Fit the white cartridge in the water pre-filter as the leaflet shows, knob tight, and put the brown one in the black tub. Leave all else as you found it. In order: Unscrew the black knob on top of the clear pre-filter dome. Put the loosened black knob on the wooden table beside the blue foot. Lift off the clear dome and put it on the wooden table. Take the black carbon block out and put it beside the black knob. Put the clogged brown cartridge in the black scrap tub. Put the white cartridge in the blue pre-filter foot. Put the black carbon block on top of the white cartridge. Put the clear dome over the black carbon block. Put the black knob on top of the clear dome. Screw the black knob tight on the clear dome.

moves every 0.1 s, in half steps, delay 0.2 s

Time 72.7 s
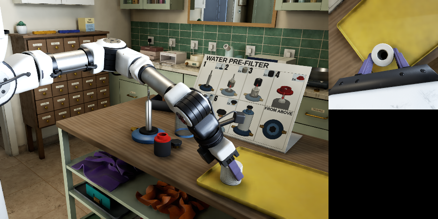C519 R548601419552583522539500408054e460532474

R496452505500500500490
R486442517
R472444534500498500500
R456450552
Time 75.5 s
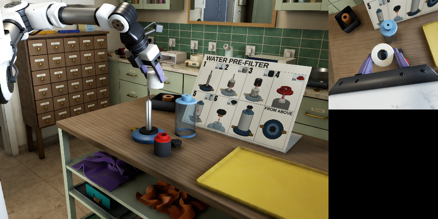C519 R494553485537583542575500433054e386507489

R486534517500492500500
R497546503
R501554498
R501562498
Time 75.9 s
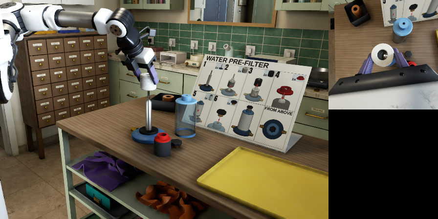C519 R488558492532583546582500443054e382508488

R500568500
R500570500
R498570499
R500572497
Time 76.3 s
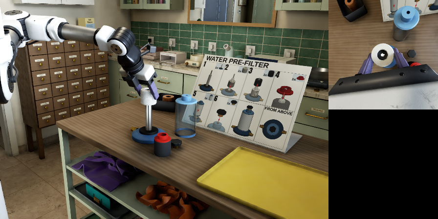C519 R489572492532583546582500443054e383514490

R501570498
R500562500
R500552500
R500538500
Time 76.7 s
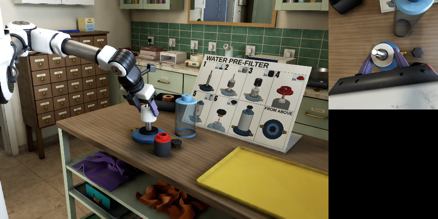C519 R489587492532583546582500443054e385522492

R500526500
R498514499
hold
hold
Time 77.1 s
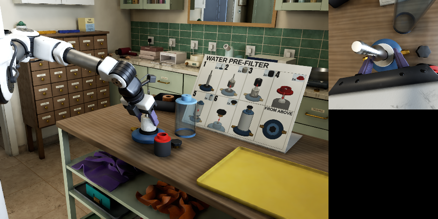C519 R489595492532583546582500443054e386527493

R500502500
R500502500500500500528
hold
hold
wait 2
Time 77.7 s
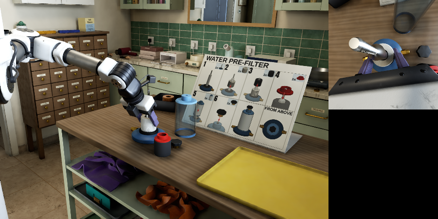C519 R489595492532583546582500443054e386527493

hold
R500496500
R498474496e498476496
R495450491
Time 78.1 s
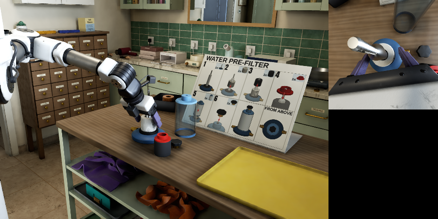C519 R489595492532583546582500443082e386527493

R494436485
R495440478
R503462461
R514486444
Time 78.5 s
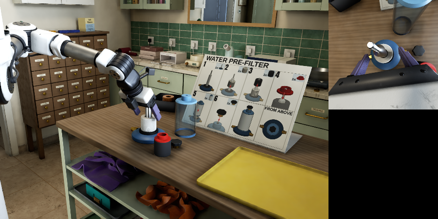C519 R488586490532583546582500443082e385521492

R524504426
R529514413
R536518408
R539516413
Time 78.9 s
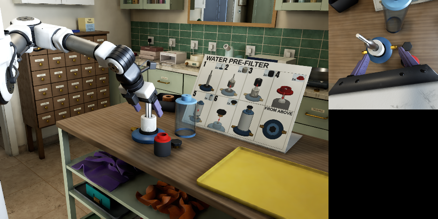C519 R490582479532583546582500443082e392518493

R535514431
R528510453
R515504476
hold
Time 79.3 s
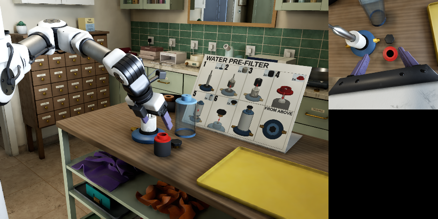C519 R498585461532583546582500443082e412520493

R500500500
hold
R502506501500500500491
R503526505
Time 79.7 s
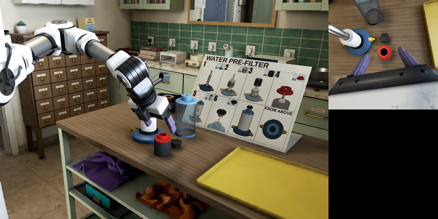C519 R499585458532583546582500443082e416520492

R507546508
R507554508e512522502
R505550509
R505542507
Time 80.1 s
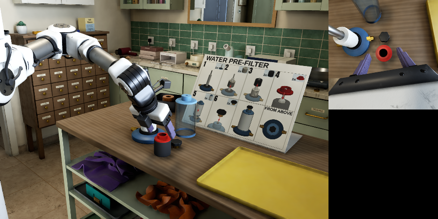C519 R501592459532583546582500443073e417523493

R502532504
R500518503
hold
hold
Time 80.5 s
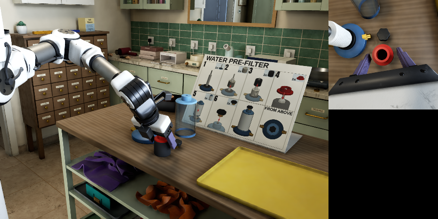C519 R501600460532583546582500443073e419528493

hold
R501500498500500500460
R501500498500500500460
R500500500500500500460
hold
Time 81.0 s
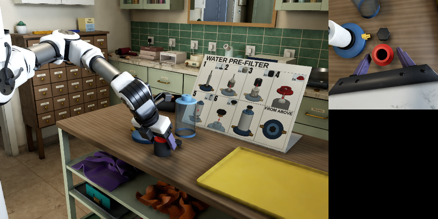C519 R501601460532583546582500443073e419528493

R500500500500500500460
R500500500500500500490
R500486500500500500490
R500460500500500500490
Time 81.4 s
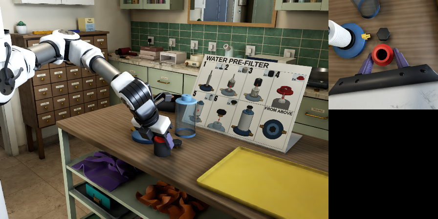C519 R501601460532583546582500443054e419528493

R500432503
R500410503
R499398502
R499392502
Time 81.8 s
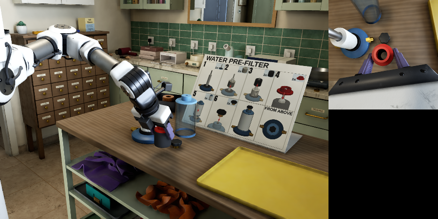C519 R501590460532583546582500443054e417524493

R499390504
R500390503
R500404503
R499426502
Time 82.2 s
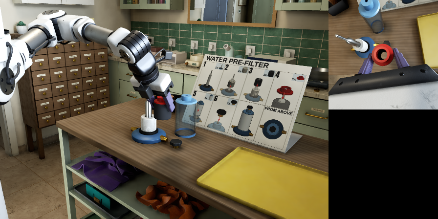C519 R501567461532583546582500443054e413513491

R499454502
R502480501500500500500
hold
R500500500
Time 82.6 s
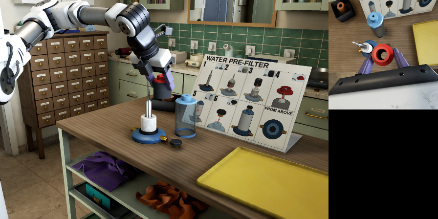C519 R501553461532583546582500443054e410506489

hold
R493498515
R484496541
R473496565
R467496579
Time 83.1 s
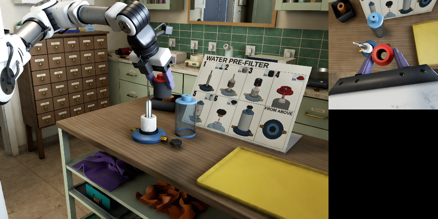C519 R500553462532583546582500443054e409506489

R466496583
R465494585
R468496577
R474504561
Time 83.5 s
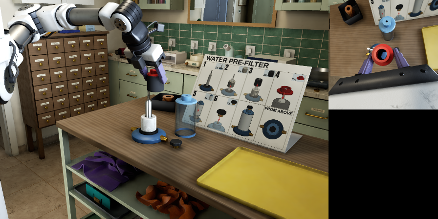C519 R494552478532583546582500443054e394510491

R484518539
R493532518
R498546506
R500558500
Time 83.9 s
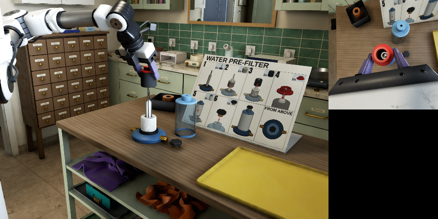C519 R489553491532583546582500443054e384514490

R500566497
R500570497
R501566498
R500560500
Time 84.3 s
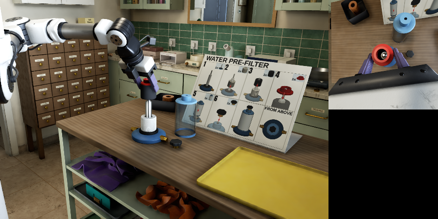C519 R489565492532583546582500443054e383519492

R498548499
R498534499
R500520500
hold
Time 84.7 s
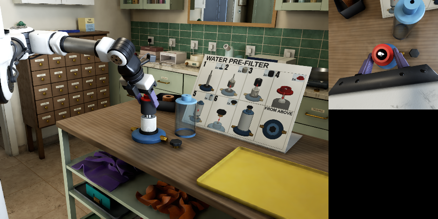C519 R489578492532583546582500443054e384526493

hold
R500502500500500500527
hold
hold
hold
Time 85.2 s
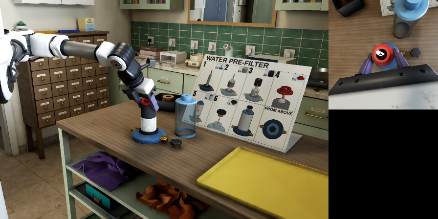C519 R489581492532583546582500443054e384527493

hold
hold
R498494499
R498474496
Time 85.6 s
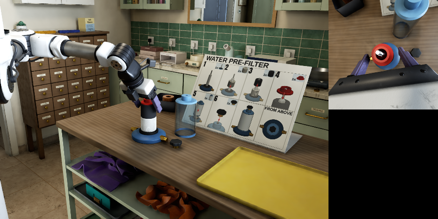C519 R489581492532583546582500443081e384527493

R495450493
R498434493499500502500
R507432498499500502529
R529444508496500502500
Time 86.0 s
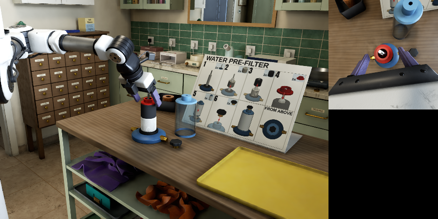C519 R488574491532583546582500443081e383524493

R552460519496500502500
R574480526495500503500
R589498526495500503500
R596514521497502503500
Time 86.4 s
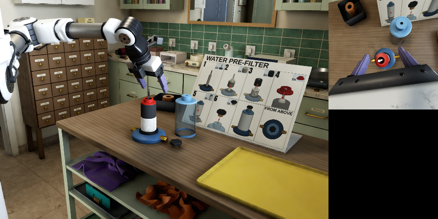C519 R496563493531584544582500443086e389519492

R591522517499502502500
R574522511499500502500
R553516507
R527510504
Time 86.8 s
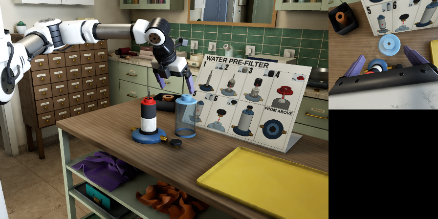C519 R515566497529586541582500442110e408519493

hold
hold
hold
R505528507498500499488
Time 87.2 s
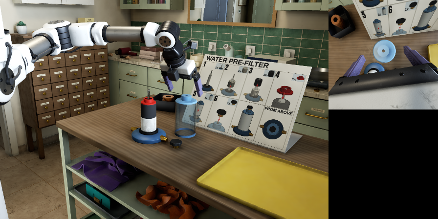C519 R520567498529586541582500442110e415520493

R510556513
R512568517
R510562516
R508552509
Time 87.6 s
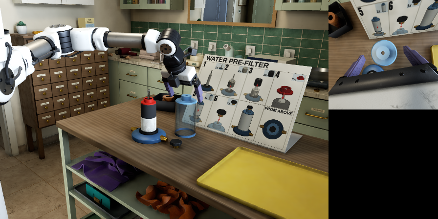C519 R522575500529587541582500442102e415524493

R503540505
R503520503
hold
hold
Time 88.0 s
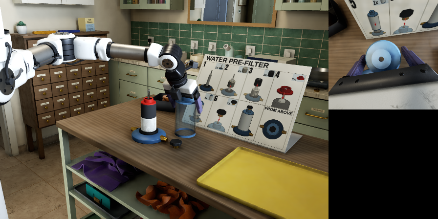C519 R523585502529587541582500442098e417530494

hold
R500500500500502500460
R500500500500502500460
R500500500500500500460
hold
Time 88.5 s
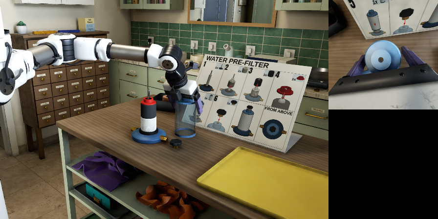C519 R523585502530587541581500442098e417530494

R500500500500500500460
R500500500500500500490
R497488500500500500490
R496468499500500500490
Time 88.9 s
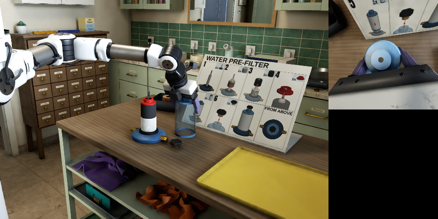C519 R523585502530586541581499442079e417530494

R490444497500498500500
R478426492502494501500
R465416489500492500500
R459412487500492500500
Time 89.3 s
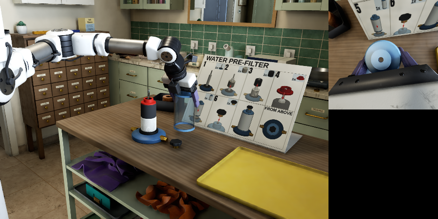C519 R522577501529587541582500443079e416527494

R458410489500492500500
R458410489500492500500
R459412487499490502500
R459412487499490502500
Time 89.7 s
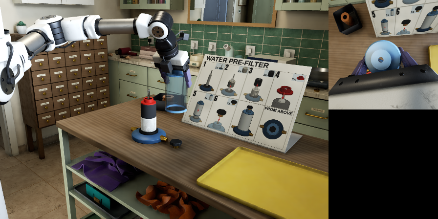C519 R513558499527586543585500448079e410517493

R463424488500492500500
R471442492500494500500
R483464496
R494484498
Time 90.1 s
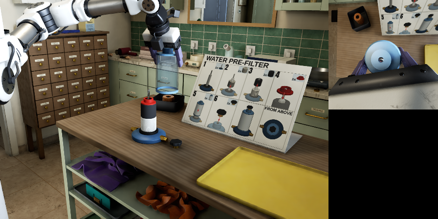C519 R505541496524587544588500453079e404507490

hold
hold
R471494497500492500500
R444490490500486500500
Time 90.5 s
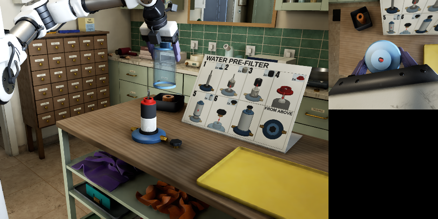C519 R503538496523587544589500454079e403505489

R433492487500486500500
R442500489500488500500
R465518495502490501500
R486534499
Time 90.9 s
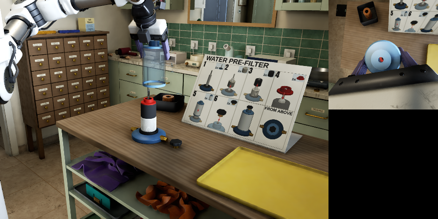C519 R492537494520587546592499461079e396504489

R496548499
R498558499
R500570500
R500580500
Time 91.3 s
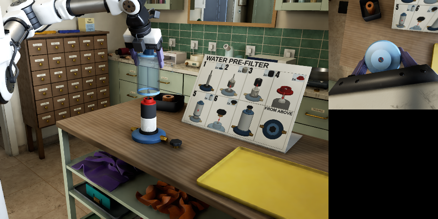C519 R489545493518586547594500465079e392505489

R500586500e501548514
R500584497e500544513
R500572497e502538510
R500556497e502526507
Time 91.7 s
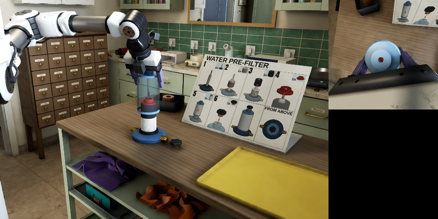C519 R489563494518586547594500465079e392513492

R498540499
R500528500
R500524500
R500524500
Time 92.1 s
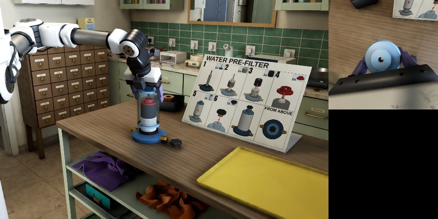C519 R489574493518586547594500465079e392519493

R500522500
R498520499
R498512499
hold
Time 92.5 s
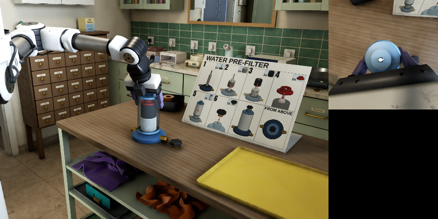C519 R489579494518586547593500465079e393522494

R500504500499500502500
hold
R500504500499500502531
hold
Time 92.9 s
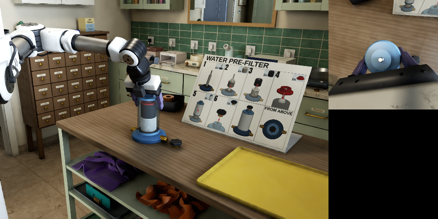C519 R489580494518586547593500464079e392523494

hold
hold
hold
R500500500500500500500
R500496497
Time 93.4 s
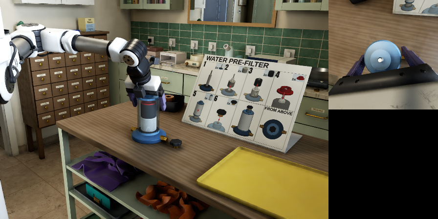C519 R489580494518587547593500464105e392523494

R498474493
R494450488
R494434482
R495430478499498502500
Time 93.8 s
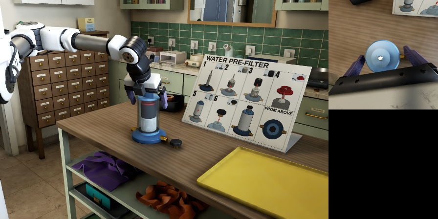C519 R489577493518587547593500464110e392522494

R501448467493492502500
R507472457486484504460
R513496449482480506460
R518512445479476506460
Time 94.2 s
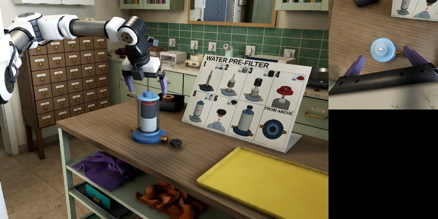C519 R488564486515588544595500468110e393515492

R522524448478474505500
R526530452477474502462
R532540461477474502500
R537552473476476501500
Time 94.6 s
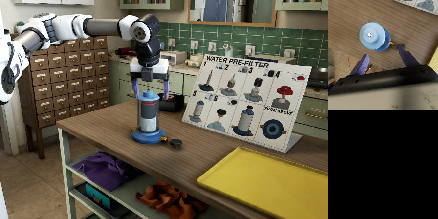C519 R492567475505595532599500486078e405515493

R544568487477476500500
R550578499477476500500
R554582503478476498500
R552580503480476496500
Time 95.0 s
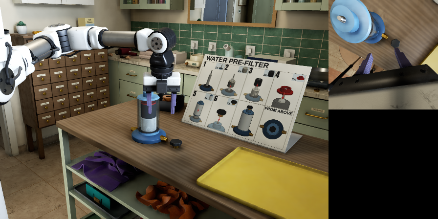C519 R501580470499599516600500505062e415523493

R542566503483480496500
R530546504488486496500
R516522503
R504506501
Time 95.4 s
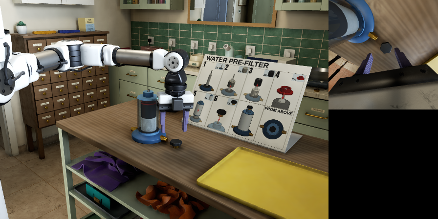C519 R511595471499600501598501521062e423535493

R500500500500500500500
hold
R500504500500500500495
R501522498
R500542497
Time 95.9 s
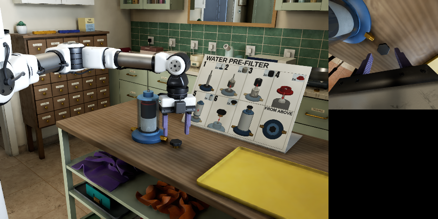C519 R512597471500600500597500522062e424537493

R500548500
R499540502
R499522502
hold
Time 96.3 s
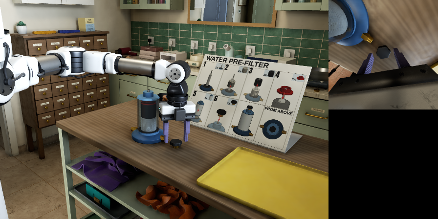C519 R512604471500600500597500522057e424541492

hold
hold
R502500501500500500460
R500500500500500500460
R500500500500500500460
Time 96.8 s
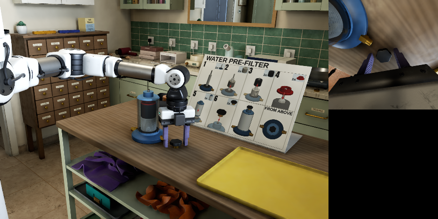C519 R512607471500600500597500522057e424542492

hold
R500500500500500500460
R500500500500500500462
hold
